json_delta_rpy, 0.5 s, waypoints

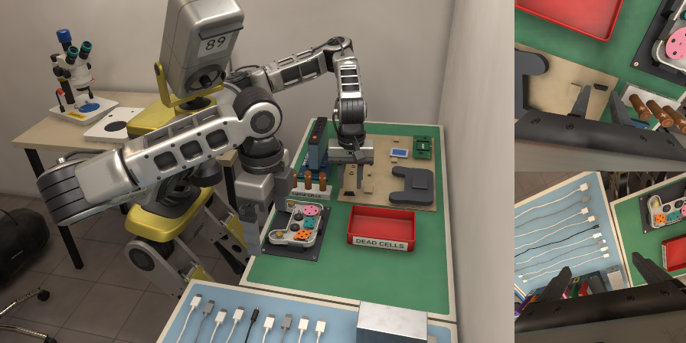R 354 -317 247, 0 0 -100, 0 100 0, 110. L 393 121 45, 0 0 -100, -98 -22 0, 34. Base. Camera 607 -848 738, -37 75 -54, 92 39 -9

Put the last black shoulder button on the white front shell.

{"right": {"position": {"x": -0.2, "y": -0.3, "z": -0.1}}, "left": {"position": {"x": -1.9, "y": -0.5, "z": -24.8}, "rotation": {"roll": -0.3, "pitch": 0.3, "yaw": -0.1}}}
